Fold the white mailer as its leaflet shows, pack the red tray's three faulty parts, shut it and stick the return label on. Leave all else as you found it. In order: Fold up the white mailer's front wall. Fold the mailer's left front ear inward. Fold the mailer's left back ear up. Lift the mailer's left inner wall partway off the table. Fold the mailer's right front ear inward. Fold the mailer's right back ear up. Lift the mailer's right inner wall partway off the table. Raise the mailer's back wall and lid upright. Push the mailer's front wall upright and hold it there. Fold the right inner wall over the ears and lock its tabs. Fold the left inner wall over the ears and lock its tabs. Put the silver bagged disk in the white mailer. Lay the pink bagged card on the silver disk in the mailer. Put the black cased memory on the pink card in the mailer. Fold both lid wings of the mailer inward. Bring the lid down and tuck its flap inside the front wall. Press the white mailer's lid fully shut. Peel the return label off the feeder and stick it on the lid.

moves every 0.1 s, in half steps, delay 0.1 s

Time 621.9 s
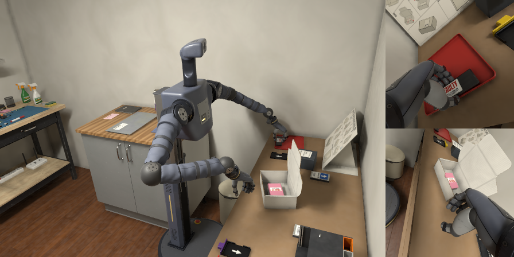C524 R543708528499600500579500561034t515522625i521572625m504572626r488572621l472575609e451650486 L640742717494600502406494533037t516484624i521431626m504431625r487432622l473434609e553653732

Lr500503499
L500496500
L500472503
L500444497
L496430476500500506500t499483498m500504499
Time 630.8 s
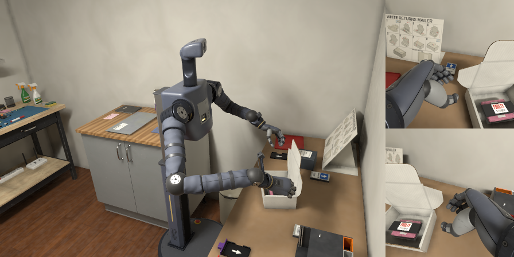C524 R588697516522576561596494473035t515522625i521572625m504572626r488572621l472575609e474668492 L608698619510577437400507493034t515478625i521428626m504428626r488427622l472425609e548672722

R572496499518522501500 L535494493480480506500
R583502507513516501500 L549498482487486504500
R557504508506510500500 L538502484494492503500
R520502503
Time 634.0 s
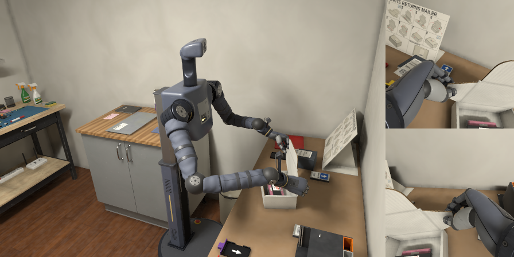C524 R610702527532567567590501456004t515537625i521556625m504556627r488555622l472557609e492675501 L619702606518567428403500476002t515464625i521449625m504445626r488447622l472443609e548688705

Ri500495500 Lt502482492i499509496m500507496r500503499
Rt500508498i500499499m500497499r500499500l500496500 Lt502479492i499510496r501505498
Rt501515495i500496497m500495498r500498499 Lm501507497
Rt502521492i499493496m500493497r500497498 Lr501505498
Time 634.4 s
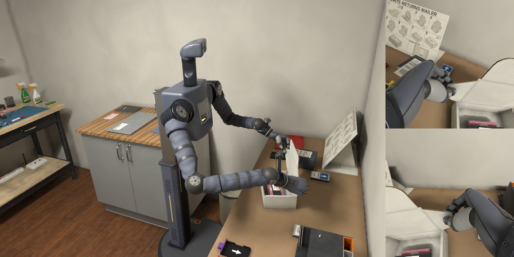C524 R610702527532567567590501456002t515536624i521552625m504555626r488552622l472553609e492675501 L619702606518567428403500476000t515462624i521450625m503447625r487449622l472451609e548688705

Rt502520493r501496498 Li499510496
R497502500501504501500i499492497m501493497 L496500499499498501500m500506497
R482504504506516497500t502518493 L482502499493486499500
R465504510511526494500 L463504497489474497500
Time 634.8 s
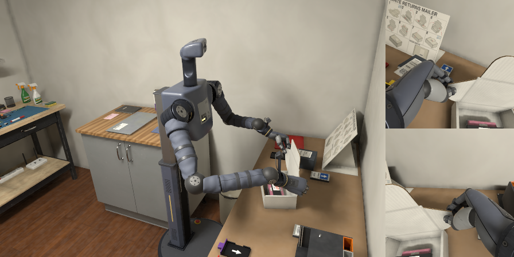C524 R610702527534567566589501454000t515540624i520552625m504555626r488553622l472551609e492675501 L618702606519566428403500474000t516462624i520450625m504447626r487450622l472451609e548688705

R456506518513532493500 L455504492487468496500
R462506524514534492500 L456504484486464494500
R469504531513534490500 L462504479484464493500
R475502537514534489500 L467504473486466492500m501504498e422536422
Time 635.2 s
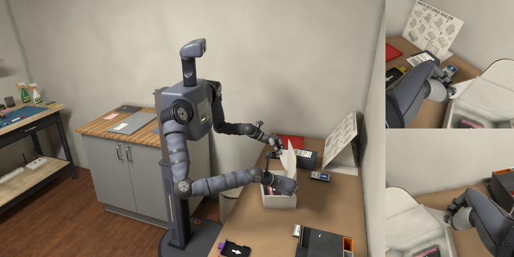C524 R602703530553559561575500434000t516540624i520552625m504554625r488551621l472551609e480684506 L610703605539559429412500452000t516462624i520450625m504448625r487451621l472451609e532698695

R479502541513534487500i500491496r500500501 L470504467486466492500e433528419
R483502542513534487500 L473504465484466490500t500480492i500512495m500502500r500499500e450520422
R484504544510534487500 L475506460486466489500e470514431
R486506542510532487500t500519493m500497499r500499500e479542623 L475508460489470489500t499480492i499512495m500501500r499497502e489508441
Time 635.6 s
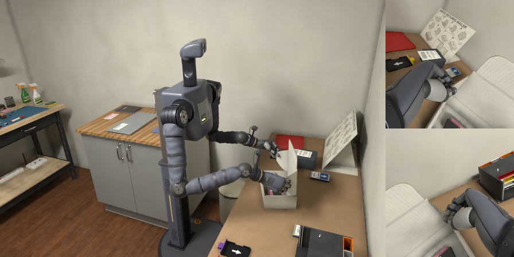C524 R598703536570551551559500419000t517540624i520554625m504552624r488550621l472551609e472698527 L605703600557550436425500433000t517462624i521448626m504450624r488455619l472451609e518704679

R477514534507522490500e472520576 L470514470493480493500e500504472
R470522524e465506538 L465522482496492496500t497481492r500501500e508500503
R469530517501500499500t498518492i500490496m500494497e460502520 L465530490e511498523
R469536514e462500513 L466538494e501496524
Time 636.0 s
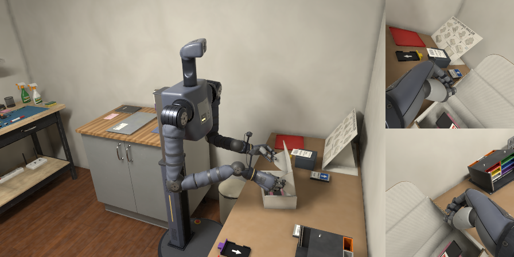C524 R593706541581544539544500410001t516540624i521556625m504555626r488549621l472551609e466704545 L599706596571543445439500421000t516462624i520445627m504447626r488453621l472451609e517705672

R470540513e463498509 L467544496
R473544510e467498507 L470546496
R479548510t502517494m501493497r500499500e472498509 L476550496t502483493i500516494m500505497
R483546508 L480548494
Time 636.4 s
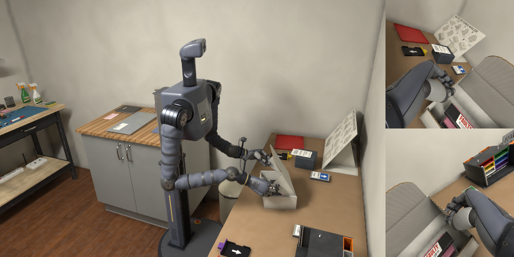C524 R586714542581543539543499410001t513540624i522557626m504555626r488549621l472551609e458704549 L592714596572542444438501421001t513461624i520445627m504446627r488453621l472451609e515704676

R492532508 L489534494
hold
Lt504481493m500504499
hold
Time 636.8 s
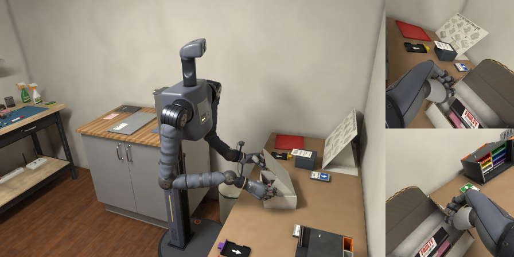C524 R584718542582543539543499410003t513539624i522558626m504556626r488548621l472551609e455704551 L590718597572542445439501421002t514463624i523445627m504447626r488453621l472451609e513704677

Rt503514495i499490497m500493497r500499500 L500506494
Rt501505499i499497499m500498499r500499500 L501506496t503483494i497516494m501503499
R503506506t500499500i500501500m500501500r500501500l500501500 L501506499t503484495i497515494m501502499
R497506503t500498500i500502500m500502500r500503500l500503500 Lt503485495
R490502499t500497500i500503500m500504500r500505500l500504500 L501504501t503486495
R476498496499496504500t500496500i500503500m500505500r500505500l500505500 L500504503i499514495m500501500
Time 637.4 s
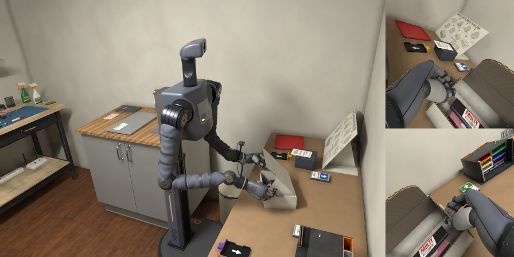C524 R584719543581543540544500410007t514537625i522561626m504558626r488549621l473553609e454703551 L590719597571542444438500421002t514464624i521445627m504447626r488453621l472451609e513704678

R466492489497492508500r500508500l500506500 L501504504t503486496
R477482472493486513500t501490499i500509499m500510499r500515501l499514500 Li499513495
R499470453487480518500t501482500i499516500m500511499r500524501l499519501
R517462441484476521500t501474500i499520500m500522499r500526501l500522501
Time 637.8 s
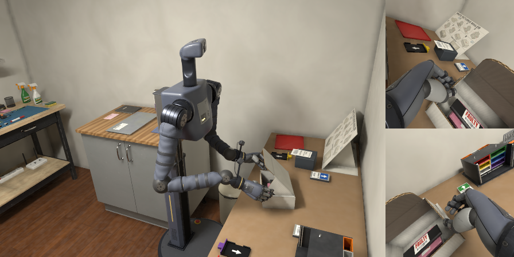C524 R578716539574551544551500414022t514530624i522567626m504566626r488562621l472564610e449700540 L590719597571542444438500422002t515464625i521446627m504447626r488453621l472451609e513704679

R524460439483474523500t501477500i499520500m500518500r500519500l500523499 Lt502487496
R524462450480472520500t501486500i500512500m500516500r500513500l501516498
R521464465479472516500r499508499
R518468479477472511500l500503499
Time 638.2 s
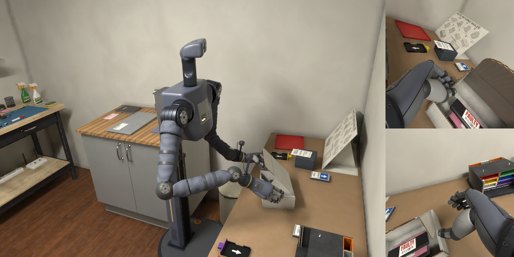C524 R582709527556568548567498426068t515505625i521589626m504588626r488586622l472590609e458687510 L590719597571543444438500422002t515463624i521446627m504447626r488453621l472451609e513704679

R514470492476472507500m500501500
R511474503475472503500r500501500
R510476510473472501500
R510478513475472500500
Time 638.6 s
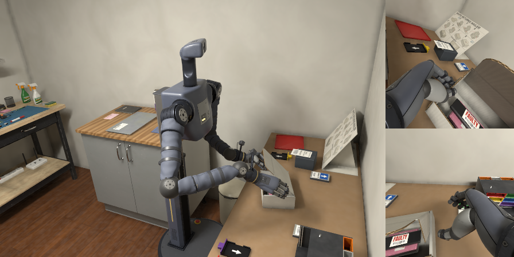C524 R584704525544577546580490440071t515504625i521589626m504590626r487590621l472592608e465676498 L590719597571543444438500422002t515463624i521446627m504447626r488453621l472451609e513704679

R510478516475472500500e524468476
R510478516473472499500
R510478516475472497500
R508478517476472499500
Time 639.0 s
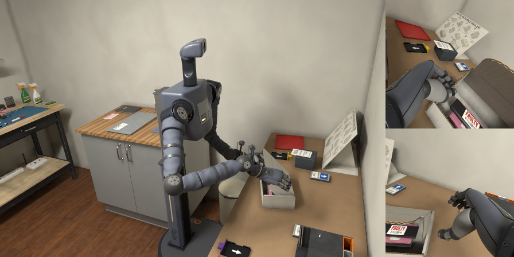C524 R586698528534587536591479464071t515504625i521589626m504590626r487590621l472592608e471669493 L590719597571543444438500422002t515463624i521446627m504447626r488453621l472451609e513704679

R508478517475472500500
R508480517473472499500 Lm500499500
R507480518473472499500
R507480518476472499500
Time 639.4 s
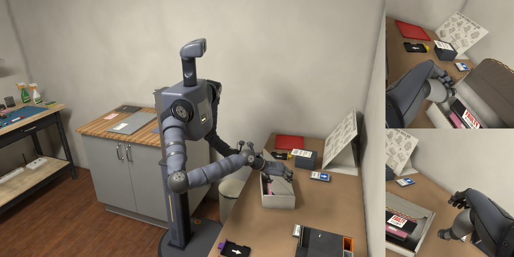C524 R587694532528593525596474489071t515504625i521589626m504590626r487590621l472592608e476665490 L590719597571543444438500422002t515463624i521446627m504447626r488453621l472451609e513704679

R508478520476472499500 Lt502488496m500505497
R508478523473472499500
R508478525473472499500
R509478531475474497500
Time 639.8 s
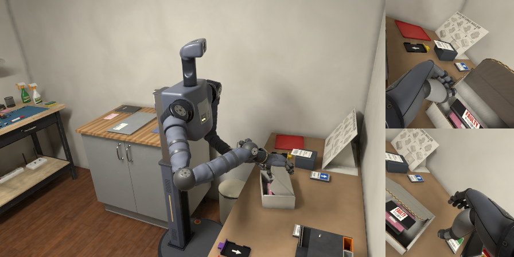C524 R589690536525596512595473515071t515504625i521589626m504590626r487590621l472592608e483660489 L590719597571543444438500422001t515464624i521446626m504448625r488453621l472451609e513704679

R507476541475474497500 Li499513495m500502499
R507474564479480496500
R507470583483486494500
R507474598492496494500
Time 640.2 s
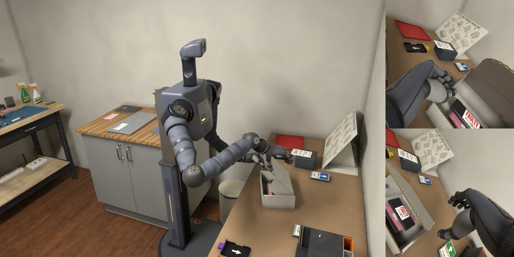C524 R591684547527596499590475535071t515504625i521589626m504590626r487590621l472592608e492659490 L590719597571543444438500422001t516464624i522446626m504448625r488453621l472451609e513704679

R506476605499504493500e569524544
R504478606501508493500
R504478598501506493500
R503488562501504496500
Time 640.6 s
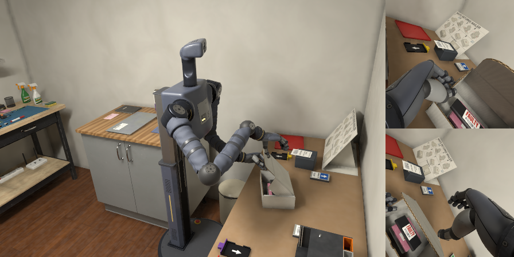C524 R592679569532595496590471534071t515504625i521589626m504590626r487590621l472592608e507663499 L590719597571543444438500422001t516464624i522446626m504449625r488453621l472451609e513704679

R501496521
Lm500501500
hold
hold
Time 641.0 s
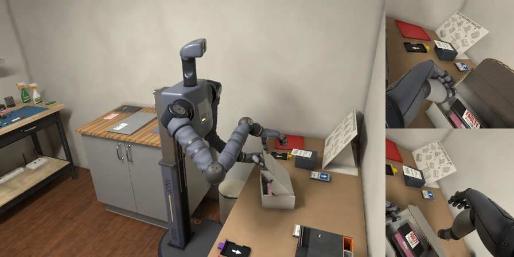C524 R592678574533594496590470532071t515504625i521589626m504590626r487590621l472592608e512666505 L590719597571543444438500422001t516464624i522446626m504448625r488453621l472451609e513704679

hold
R500518500 Lt502481493i497518492m500502499
R497534500500500497500 Lt502478492i497520491m501503499r500501500
R489536500499500493500
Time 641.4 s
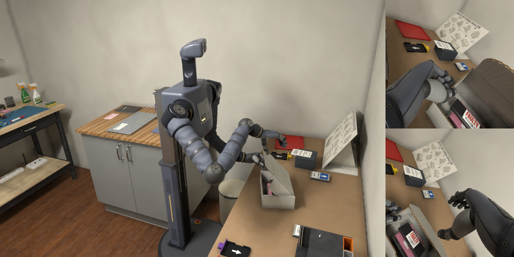C524 R592680574533594496590470533071t515504625i521589626m504590626r487590621l472592608e512666505 L590719597571543444438500422001t516463624i523446626m504449625r488453621l472451609e513704679

R479530501499500487500
R473530504499500482500 Li497520491r500501500
R472532503499500479500
R475536503499500476500
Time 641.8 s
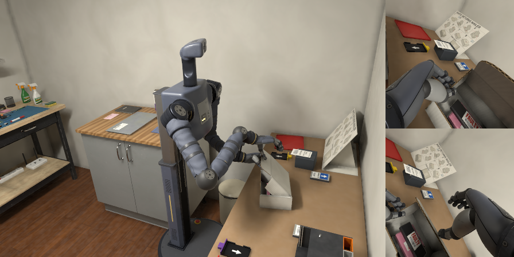C524 R588687575543590495586461533068t514506625i521589626m504590626r487590621l472592608e504673504 L590719597570543444438500422000t515462624i522447626m505448625r488455621l472451609e513704679

R477540503499500476500
R483546503499500479500t503494499i500500499
R490550501497500483500t504490499e451528510 Lt506478491r500501500
R501552499499500490500t505488500e467520510
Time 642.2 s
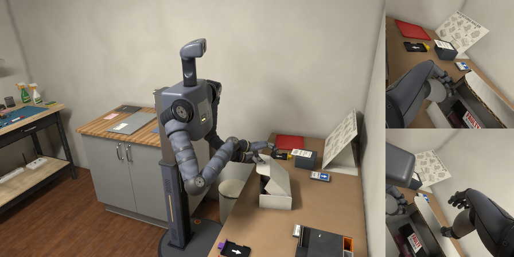C524 R585693575558581494578447534062t511512624i521589625m504590626r487590621l472592608e491680506 L590720597570543444438500422000t514463624i521447626m505449625r488455621l472451609e513704679

R508546497t506486500e482516510
R504524499t507485500e492508506
R499498499t505489499e497500500
R496484499e501494496
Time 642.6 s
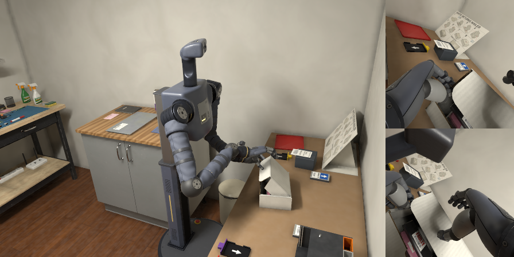C524 R585699575560580494576445534074t517501624i521589625m504590626r487590621l472592608e487683507 L591719597571543444438500422000t515463624i521447626m505449625r488456621l472451609e513704679

R496480499e503494494
R496488499t500499500e501496496
Rt499501500
Rt498503501
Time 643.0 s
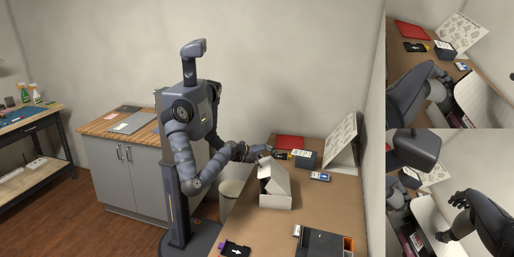C524 R584696575560580494576445534076t519498624i521589625m504590626r487590621l472592608e488682506 L591719597571543444438500422000t515462624i521447626m505449625r488456621l472451609e513704679

Rt497503501
Rt497504501 Lt503484494i498515493m500502499
Rt497505500 Lt501495498i499505498m500501499
Rt497505500 Lt500501500i501499500m500499500r500499500l500499500
Lt500502500i502498500m500498500r500498500l500497500
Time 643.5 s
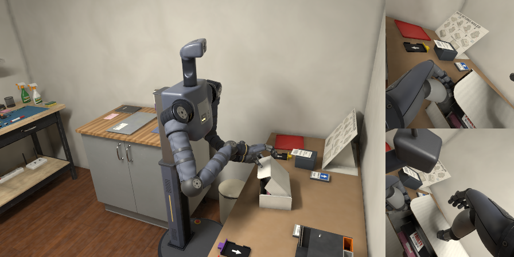C524 R584696575560580494577445534073t516502624i521589625m504590626r487590621l472592608e488682506 L591719597570543444437500422001t515463624i519447626m505448625r488456621l472451609e513704679

Rt498503500 Lt500503500i501497500m500496500r500496500l500496500
Rt498503500 Lt500504500i500496500m500495500r500495500l500495500
Lt500507500i500490499m500490500r499484501l500486500
Rt499502500 Lt500503500i500492499l500488500
